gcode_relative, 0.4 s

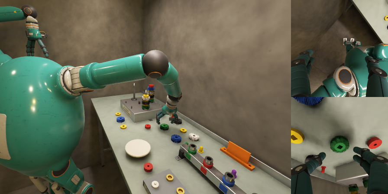R 356 -544 53, 35 22 -91, -42 91 5, 69, tips 0 -44 146, 12 42 147, -12 43 147. L 189 266 427, 0 0 -100, 0 -100 0, 126, tips 0 75 145, 12 -74 147, -12 -74 147. Base. Camera -442 -690 489, 89 32 -33, 35 -94 3

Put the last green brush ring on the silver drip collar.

T1 G91 G1 X-3.2 Y1.9 Z-28.4 A0.1 B0.4 C-2.0 S69.8
